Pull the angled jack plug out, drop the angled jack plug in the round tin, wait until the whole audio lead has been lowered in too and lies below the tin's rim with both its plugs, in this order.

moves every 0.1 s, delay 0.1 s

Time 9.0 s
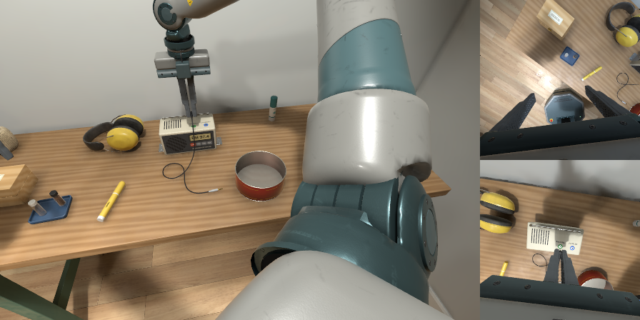C545 R469603400500600500598500518006e545504376 L395574311500600500556500583128e376542236

R521495485500517500500
R524494483500520500500
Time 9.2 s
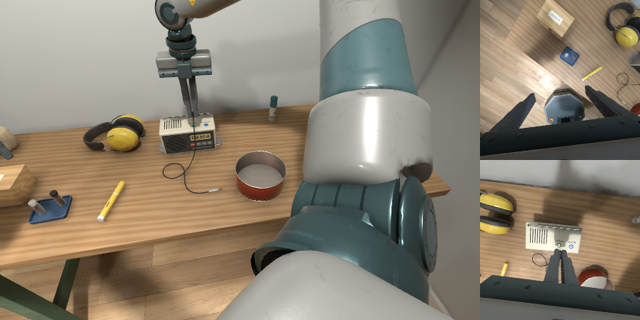C545 R471603399500600500599500512006e548504375 L395574311500600500556500583128e376542236

R526494482499522499500
R527494481499522499500
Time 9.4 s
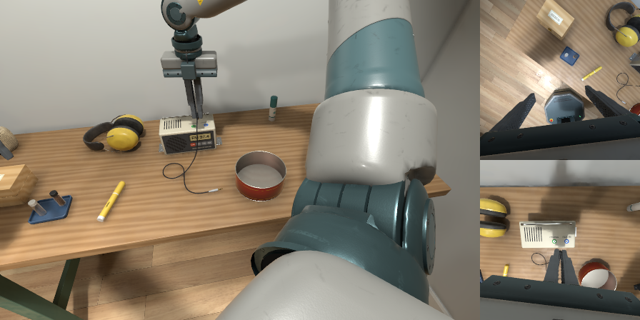C545 R474602397500600501600500504006e552503374 L395574311500600500556500583128e376542236

R528495481499522499500
R528497481500522500500
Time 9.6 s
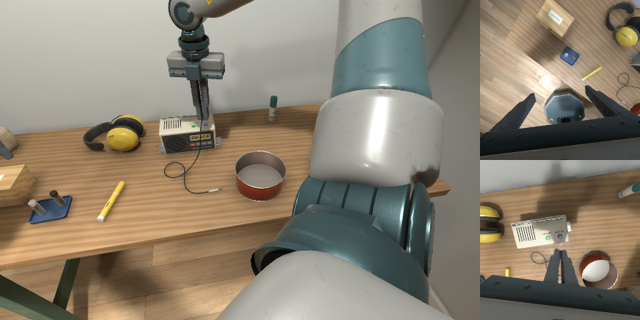C545 R479601393500600500599500487006e556502373 L395574311500600500556500583128e376542236

R529499480500522500500
R529500480500522499500
